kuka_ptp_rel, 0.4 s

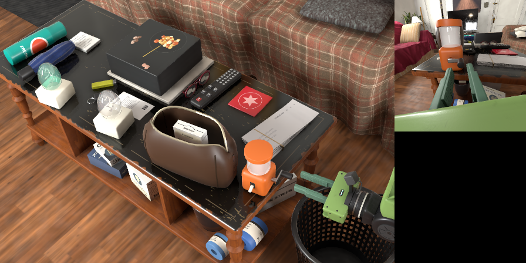R joints 3 70 109 -6 -89 168, 1020 -23 42, 100 6 0, 6 -97 22, 29. Torso joints 377. Camera 717 704 1074, 44 -53 -73, -83 -56 -9

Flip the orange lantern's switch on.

PTP_REL {A1 -4.00, A2 -2.82, A3 5.05, A4 8.53, A5 5.89, A6 2.62}
GRIP(0.0)
